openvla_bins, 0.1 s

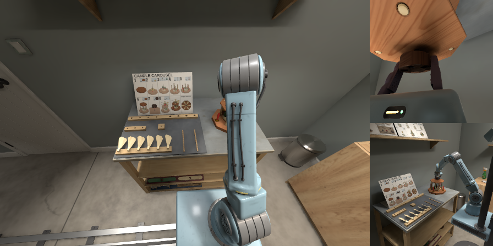R 297 -151 777, 15 32 94, -94 -24 23, 57. Base. Camera 660, 0 -68 -73

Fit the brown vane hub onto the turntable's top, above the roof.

128 128 128 128 128 128 159 128 128 128
